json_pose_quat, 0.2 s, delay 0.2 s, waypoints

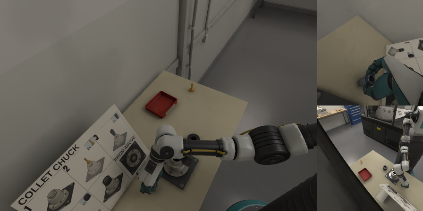R 645 -177 51, 0 0 -100, 63 78 0, 29, tips 15 25 124, 24 69 125, 6 69 126, -10 43 56, -22 42 51. Base. Camera 606 73 815, 1 -65 -76, -100 3 -3
{"arm": {"position": [0.645, -0.177, 0.051], "rotation": [0.001, -0.332, -0.943, -0.001], "gripper": 0.029, "thumb": [0.015, 0.025, 0.124], "index": [0.024, 0.069, 0.125], "middle": [0.006, 0.069, 0.126], "ring": [-0.010, 0.043, 0.056], "little": [-0.022, 0.042, 0.051]}, "base": [0.000, 0.000, 0.000]}

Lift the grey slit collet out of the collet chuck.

{"arm": {"rotation": [0.002, -0.338, -0.941, -0.001], "gripper": 0.033, "thumb": [0.015, 0.021, 0.124], "index": [0.023, 0.072, 0.125], "middle": [0.006, 0.072, 0.126], "ring": [-0.010, 0.044, 0.055], "little": [-0.021, 0.041, 0.052]}}
